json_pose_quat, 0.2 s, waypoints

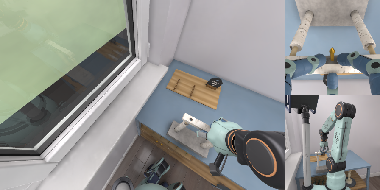R 262 175 251, 33 14 -93, 12 97 19, 25, tips 0 -20 146, 17 7 145, -21 12 147. Base. Head 54 60. Camera 17 264 656, 29 40 -87, 81 -59 0
{"arm": {"position": [0.262, 0.175, 0.251], "rotation": [0.160, 0.074, 0.981, 0.085], "gripper": 0.025, "thumb": [0.000, -0.020, 0.146], "index": [0.017, 0.007, 0.145], "middle": [-0.021, 0.012, 0.147]}, "base": [0.000, 0.000, 0.000], "head": [0.943, 1.050]}

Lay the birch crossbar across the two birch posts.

{"arm": {"position": [0.260, 0.174, 0.251], "rotation": [0.158, 0.074, 0.981, 0.084], "gripper": 0.011, "thumb": [0.000, -0.018, 0.144], "index": [0.014, 0.007, 0.144], "middle": [-0.013, 0.008, 0.144]}}
